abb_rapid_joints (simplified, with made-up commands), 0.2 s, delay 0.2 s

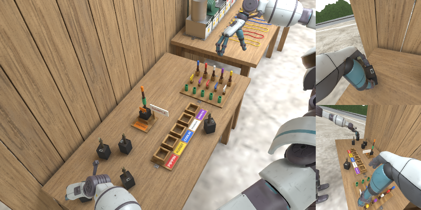R joints 40 80 -19 100 118 -76 -32, 546 -463 330, -26 22 -94, 65 76 0, 119, tips 21 -14 152, 30 130 154, 6 130 155. L joints 67 60 -67 77 37 -45 90, 820 553 61, 26 -23 -94, -66 -75 0, 47, tips 22 -22 153, 30 -89 155, 6 -89 154. Torso joints 521. Base. Camera 150 735 1242, 42 -52 -74, -82 -57 -7
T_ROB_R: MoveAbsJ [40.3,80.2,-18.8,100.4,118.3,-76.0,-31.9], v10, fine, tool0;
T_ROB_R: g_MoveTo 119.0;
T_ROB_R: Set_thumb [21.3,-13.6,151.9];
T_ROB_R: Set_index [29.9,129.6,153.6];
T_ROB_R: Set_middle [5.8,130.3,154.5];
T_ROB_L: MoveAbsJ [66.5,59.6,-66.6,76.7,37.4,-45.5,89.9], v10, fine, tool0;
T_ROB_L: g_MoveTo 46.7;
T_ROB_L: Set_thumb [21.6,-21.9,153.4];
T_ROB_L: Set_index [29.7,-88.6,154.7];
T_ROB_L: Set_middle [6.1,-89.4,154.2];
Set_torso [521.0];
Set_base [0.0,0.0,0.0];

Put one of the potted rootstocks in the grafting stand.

T_ROB_R: MoveAbsJ [40.1,80.3,-18.8,100.3,118.5,-75.9,-32.1], v10, fine, tool0;
T_ROB_R: Set_thumb [21.2,-13.5,151.9];
T_ROB_R: Set_index [30.0,129.5,153.6];
T_ROB_R: Set_middle [5.7,130.2,154.5];
T_ROB_L: MoveAbsJ [67.6,60.8,-65.7,80.0,38.3,-48.4,89.2], v150, fine, tool0;
T_ROB_L: g_MoveTo 29.6;
T_ROB_L: Set_thumb [23.3,-46.4,148.1];
T_ROB_L: Set_index [29.8,-71.7,150.3];
T_ROB_L: Set_middle [6.0,-78.6,152.2];
